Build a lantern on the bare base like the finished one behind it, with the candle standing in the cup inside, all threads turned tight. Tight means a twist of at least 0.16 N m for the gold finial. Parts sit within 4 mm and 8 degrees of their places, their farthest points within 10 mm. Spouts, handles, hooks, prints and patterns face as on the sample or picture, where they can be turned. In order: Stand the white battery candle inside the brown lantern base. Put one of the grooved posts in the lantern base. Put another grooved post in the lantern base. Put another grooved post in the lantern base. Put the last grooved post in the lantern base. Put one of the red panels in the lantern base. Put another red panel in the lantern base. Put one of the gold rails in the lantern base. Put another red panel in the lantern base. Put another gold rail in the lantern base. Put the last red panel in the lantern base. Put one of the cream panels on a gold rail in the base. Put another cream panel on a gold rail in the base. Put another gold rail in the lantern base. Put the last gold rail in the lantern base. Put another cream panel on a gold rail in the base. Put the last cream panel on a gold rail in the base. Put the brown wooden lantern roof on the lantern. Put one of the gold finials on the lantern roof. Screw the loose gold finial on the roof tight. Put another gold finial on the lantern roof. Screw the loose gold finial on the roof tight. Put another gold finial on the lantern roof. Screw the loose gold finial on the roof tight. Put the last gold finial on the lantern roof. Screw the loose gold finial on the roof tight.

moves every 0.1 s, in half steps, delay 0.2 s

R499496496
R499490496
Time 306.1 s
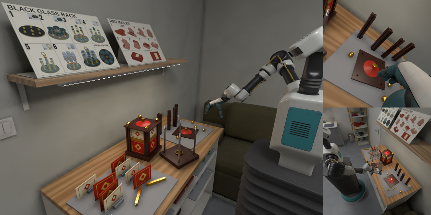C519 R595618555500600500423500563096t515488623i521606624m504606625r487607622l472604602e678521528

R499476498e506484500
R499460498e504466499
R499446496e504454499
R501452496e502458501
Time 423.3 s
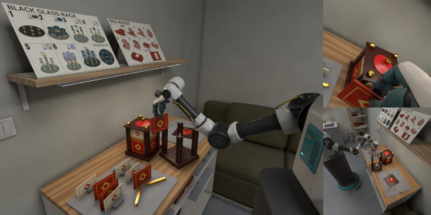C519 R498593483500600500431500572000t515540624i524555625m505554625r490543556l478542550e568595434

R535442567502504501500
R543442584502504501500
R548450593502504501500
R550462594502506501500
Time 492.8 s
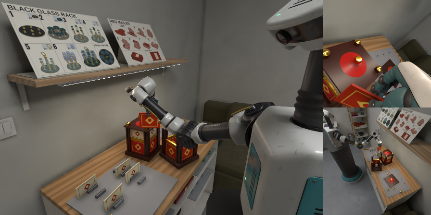C519 R487592499501600503514497599000t514539624i524552626m507554625r490543556l478542551e534589429

R598454557502534499500
R601458554501534498500
R603466551501532498500
R606474548502532499500
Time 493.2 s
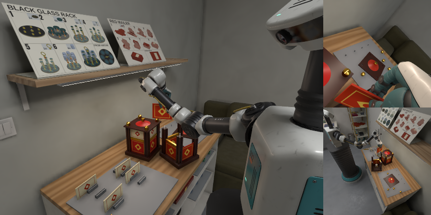C519 R506584511502600504536496593000t514539624i524552626m507554625r490543556l478542551e541582437

R611488545502532499500
R614504540502532499500
R606526534501532498500t504518493i498492497m499491495
R594552525501534498500
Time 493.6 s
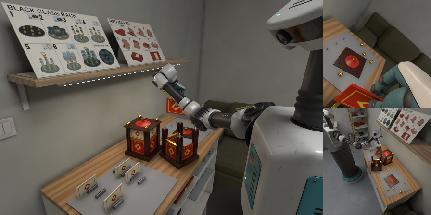C519 R527582520503600504555495583000t514539624i524552626m507554625r490543556l478542551e555577443

R573572516502532499500
R547578506502528499500
R525568500502522499500
R509548495500514500500
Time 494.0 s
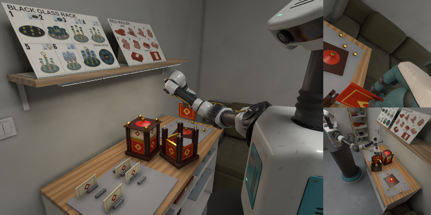C519 R543595525505600504572494569000t515539624i525552626m507554625r490543556l478542551e569578445

R503526495500508500500
hold
R501500496
hold
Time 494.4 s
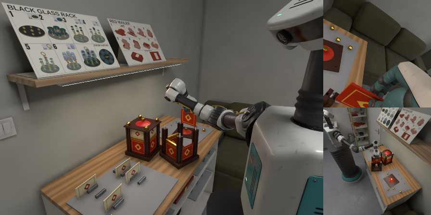C519 R544603525505600503577494564000t515539624i525552626m507554625r490543556l478542551e569580445

hold
R503500495502510501500
R503506495503518503500
R500508494502516501500
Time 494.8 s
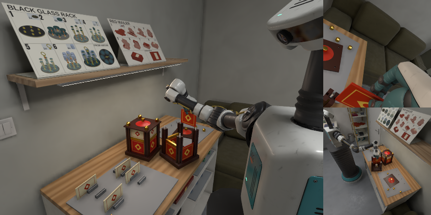C519 R544603525505600504578494562000t515539624i525552626m507554625r490543556l478542551e568581444

R501506496
R501506496
R503506495
R503506495
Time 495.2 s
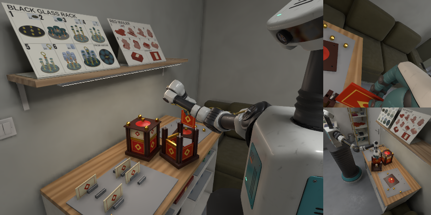C519 R544605525504600504582494557000t515539624i525552626m507554625r490543556l478542551e565582444

R503504495
R503502495
hold
hold
